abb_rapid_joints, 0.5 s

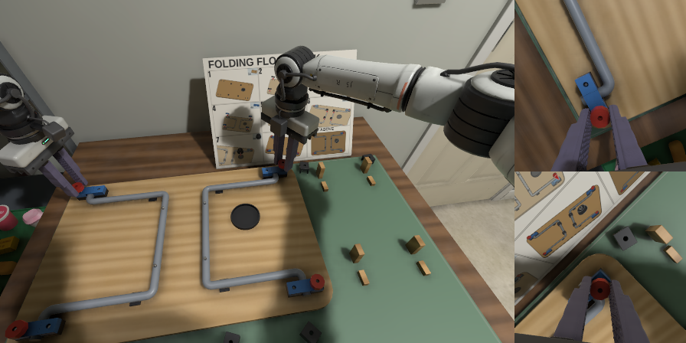R joints 86 20 -95 60 -91 82 -86, 588 -145 72, 1 0 -100, -80 -61 -1, 25. L joints 87 41 -100 56 -86 79 87, 587 380 64, 1 0 -100, -95 30 -1, 25. Torso joints 371. Base. Camera 147 -11 538, 66 -10 -74, -14 -99 0
T_ROB_R: MoveAbsJ [85.5,19.5,-95.0,60.4,-90.7,81.6,-86.2], vmax, fine, tool0;
T_ROB_R: g_MoveTo 24.9;
T_ROB_L: MoveAbsJ [86.9,41.4,-99.8,55.9,-85.6,78.5,86.8], vmax, fine, tool0;
T_ROB_L: g_MoveTo 24.9;
Set_torso [370.7];
Set_base [0.0,0.0,0.0];

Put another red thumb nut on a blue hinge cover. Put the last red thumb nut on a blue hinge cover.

T_ROB_R: MoveAbsJ [85.2,19.4,-95.1,59.9,-90.7,81.4,-86.5], vmax, fine, tool0;
T_ROB_R: g_MoveTo 19.0;
T_ROB_L: MoveAbsJ [86.8,41.3,-99.8,55.7,-85.6,78.5,86.7], vmax, fine, tool0;
T_ROB_L: g_MoveTo 19.0;
